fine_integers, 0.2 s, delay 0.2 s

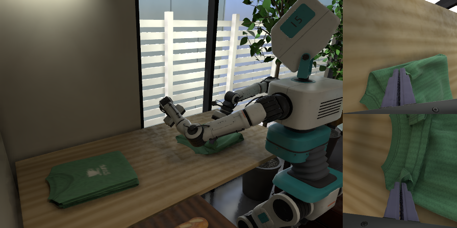R 349 253 57, 1 42 -91, 15 -90 -41, 3. L 573 298 57, 21 -58 -79, 7 -80 60, 3. Base. Camera -527 1028 658, 81 -47 -36, -51 -86 0
34921,25322,5725,-27020,-1991,-587,309,57305,29767,5720,24873,1718,2422,266,0,0,0

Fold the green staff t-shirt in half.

35004,25619,5065,-27002,-1902,-716,19,57023,30230,4934,24118,1684,2565,158,-12,0,2
